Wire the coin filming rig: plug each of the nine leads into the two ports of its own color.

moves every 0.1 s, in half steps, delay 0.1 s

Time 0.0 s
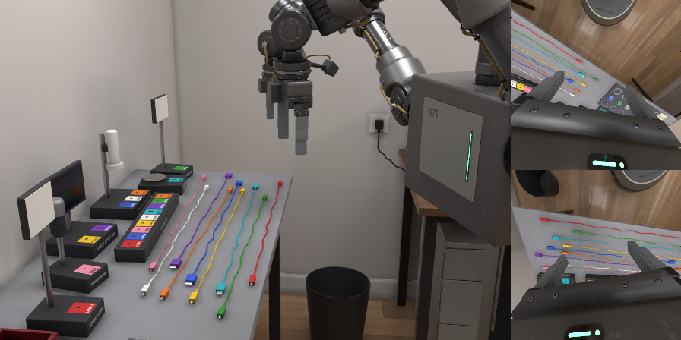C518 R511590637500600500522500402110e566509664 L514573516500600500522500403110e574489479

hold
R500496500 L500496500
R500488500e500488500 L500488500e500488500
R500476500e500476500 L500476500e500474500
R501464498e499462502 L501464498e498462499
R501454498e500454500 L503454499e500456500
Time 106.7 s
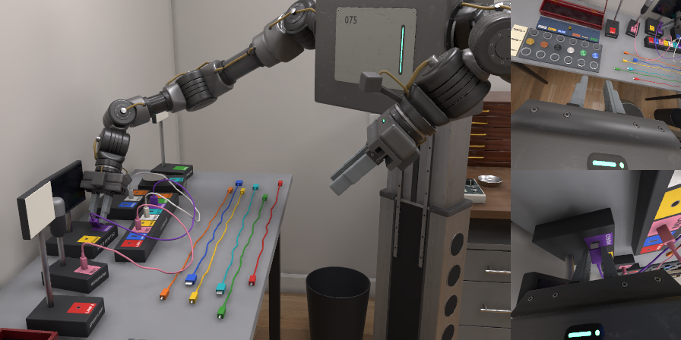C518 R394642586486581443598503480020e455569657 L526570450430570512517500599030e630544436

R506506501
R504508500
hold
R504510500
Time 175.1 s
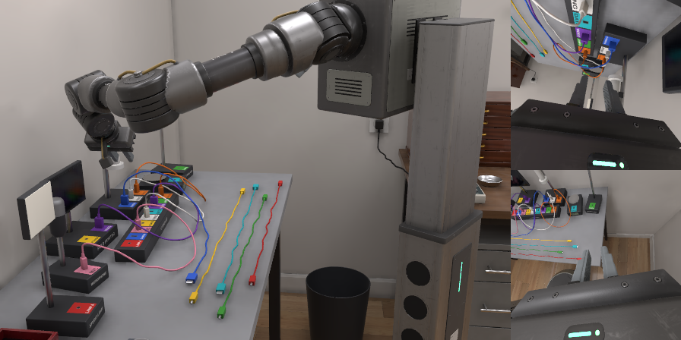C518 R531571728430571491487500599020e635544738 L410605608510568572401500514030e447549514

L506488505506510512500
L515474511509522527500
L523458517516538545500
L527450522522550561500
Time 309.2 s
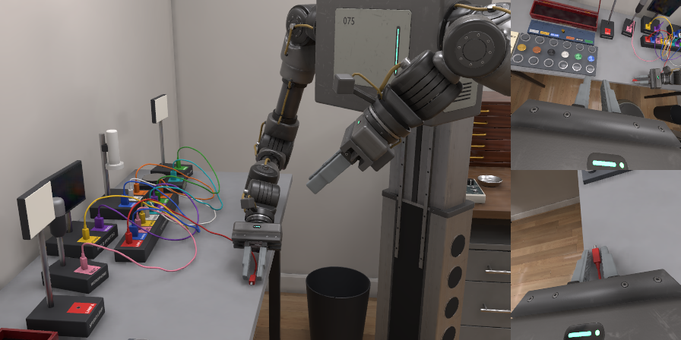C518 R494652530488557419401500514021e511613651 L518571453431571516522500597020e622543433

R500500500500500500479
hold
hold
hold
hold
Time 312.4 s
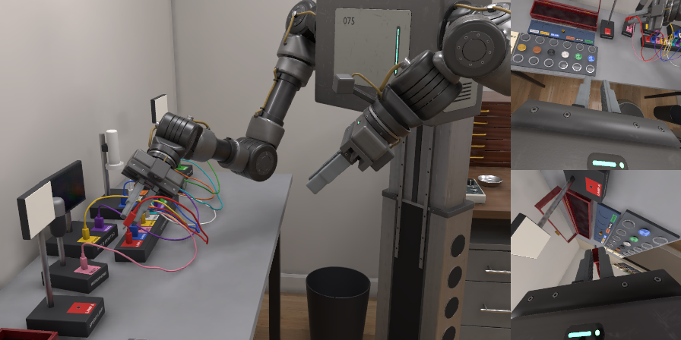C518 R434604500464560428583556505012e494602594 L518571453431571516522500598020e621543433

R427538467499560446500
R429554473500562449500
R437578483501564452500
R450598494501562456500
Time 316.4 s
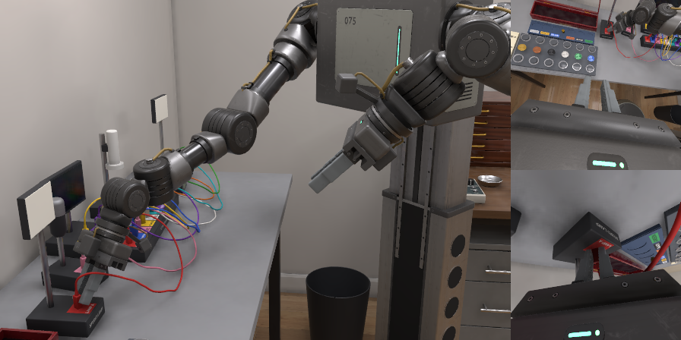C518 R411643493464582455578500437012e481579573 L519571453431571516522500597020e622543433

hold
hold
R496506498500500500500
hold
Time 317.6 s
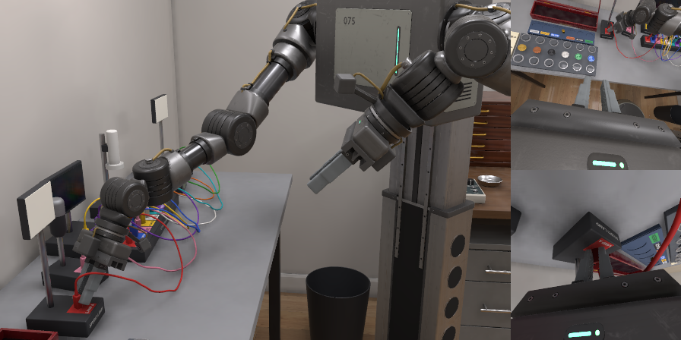C518 R411643493464582455578500438012e481579573 L519571453431571516522500597020e622543433

hold
hold
hold
R505492504
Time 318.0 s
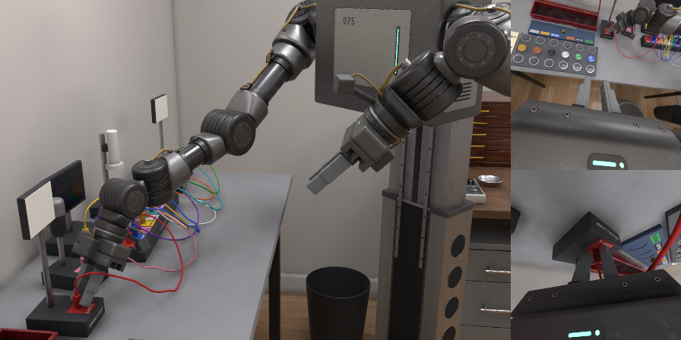C518 R410643493464582455578500438020e481579573 L518571453431571516522500597020e622543433

R507480512
R517458526499500502500
R530432539
R538412547493500505500
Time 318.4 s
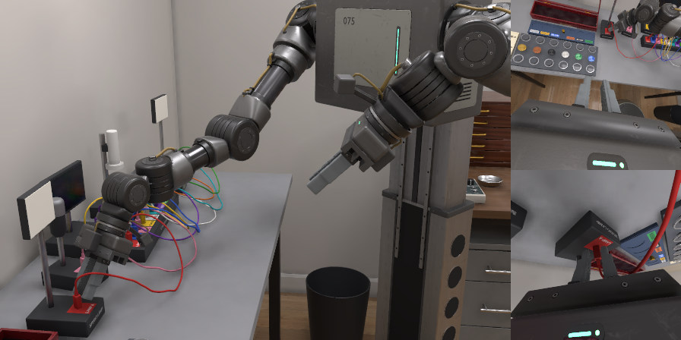C518 R413638496463581455578501437020e486589580 L518571453431571516522500597020e622543433

R538402547487500509500
R532402540482500514500
R527400533482500516540
R518412522482500514500
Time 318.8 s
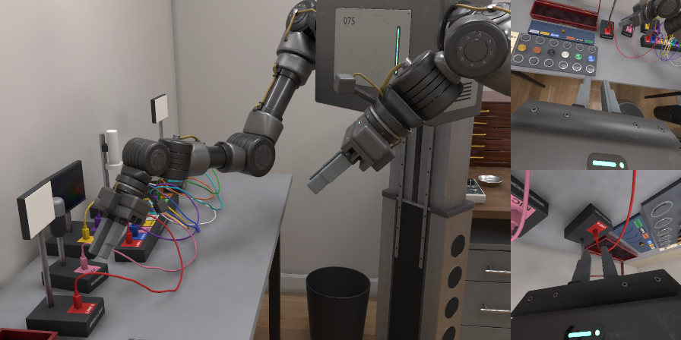C518 R420618504458574448578501437020e496600588 L518571453431571516522500597020e622543433

R513430515489500510500
R506456510493500505500
R503480504
hold
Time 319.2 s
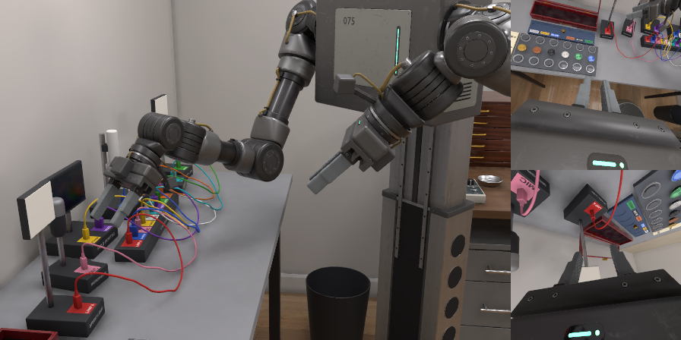C518 R422606507453567443578501437060e498601588 L518571453431571516522500597020e622543433

R498500499
hold
hold
hold
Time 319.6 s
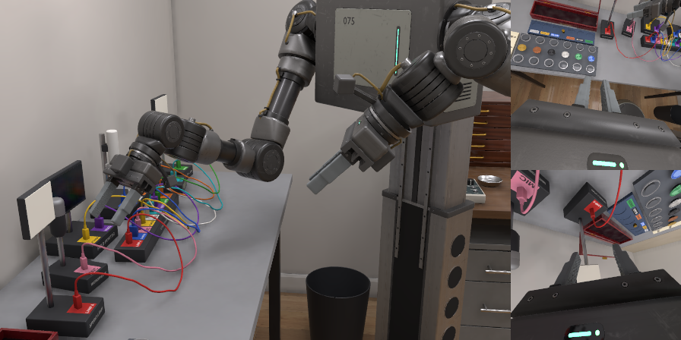C518 R422606507453567443578500437060e498601588 L518571453431571516522500597020e622543433

hold
hold
hold
hold
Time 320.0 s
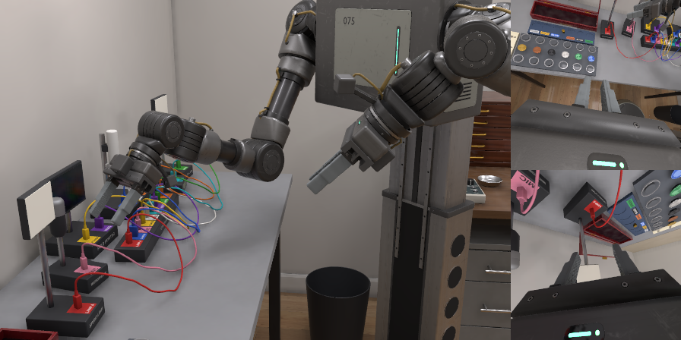C518 R422606507453567443578500437060e498601588 L518571453431571516522500597020e622543433

hold
hold
hold
hold
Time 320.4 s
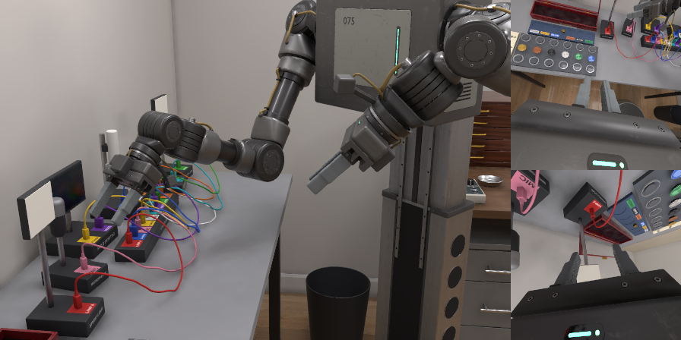C518 R422606507453567443578500437060e498601588 L518571453431571516522500597020e622543433

done
